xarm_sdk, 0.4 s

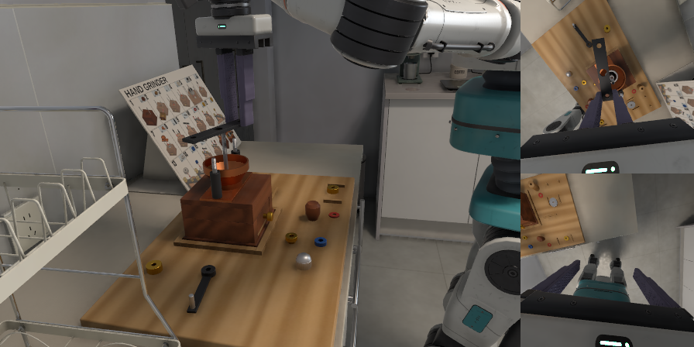R 305 7 347, 0 0 -100, 0 -100 0, 128. L 409 459 238, 0 0 -100, 100 -6 0, 25. Base. Camera -36 998 415, 56 -74 -38, -81 -58 -5
right.set_servo_cartesian([304.8, 6.7, 347.0, 180.0, 0.0, 0.0])
right.set_gripper_position(850)
left.set_servo_cartesian([408.7, 459.2, 237.8, -179.8, -0.2, 86.6])
left.set_gripper_position(165)
base.move(0.0, 0.0, 0.0)

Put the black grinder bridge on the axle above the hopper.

left.set_servo_cartesian([436.8, 438.4, 240.4, -180.2, -0.2, 103.7])
left.set_gripper_position(10)
base.move(-0.1, 0.0, 0.0)
